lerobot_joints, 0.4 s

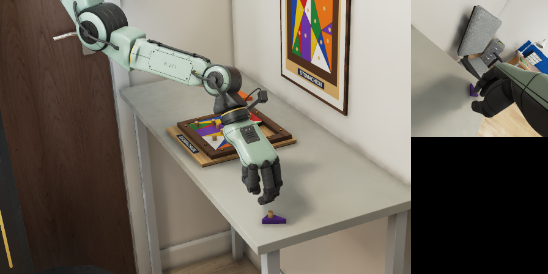R joints 60 29 52 -23 -51 40, 381 -606 60, 0 1 -100, -1 -100 -1, 22, tips 20 35 148, 31 77 150, 8 77 149, -14 48 79. Torso joints 802. Base. Camera -303 -1739 834, 40 81 -43, 88 -47 -6
{"j1.pos": 59.8, "j2.pos": 29.0, "j3.pos": 52.4, "j4.pos": -22.8, "j5.pos": -51.4, "j6.pos": 40.0, "grip.pos": 19, "thumb_x.pos": 19.9, "thumb_y.pos": 35.5, "thumb_z.pos": 148.3, "index_x.pos": 31.2, "index_y.pos": 77.0, "index_z.pos": 150.0, "middle_x.pos": 8.1, "middle_y.pos": 76.8, "middle_z.pos": 149.3, "ring_x.pos": -13.6, "ring_y.pos": 48.2, "ring_z.pos": 79.3, "t1.pos": 802.0, "forward.pos": 0.0, "left.pos": 0.0, "turn_left.pos": 0.0}

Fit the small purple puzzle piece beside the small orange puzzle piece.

{"j1.pos": 63.2, "j2.pos": 33.7, "j3.pos": 42.6, "j4.pos": -20.2, "j5.pos": -43.6, "j6.pos": 34.6, "grip.pos": 19, "thumb_x.pos": 19.9, "thumb_y.pos": 35.5, "thumb_z.pos": 148.4, "index_x.pos": 31.2, "index_y.pos": 77.8, "index_z.pos": 150.0, "middle_x.pos": 8.1, "middle_y.pos": 77.4, "middle_z.pos": 149.4, "ring_x.pos": -13.6, "ring_y.pos": 48.1, "ring_z.pos": 79.3, "t1.pos": 802.0, "forward.pos": -0.1, "left.pos": 0.0, "turn_left.pos": 0.0}
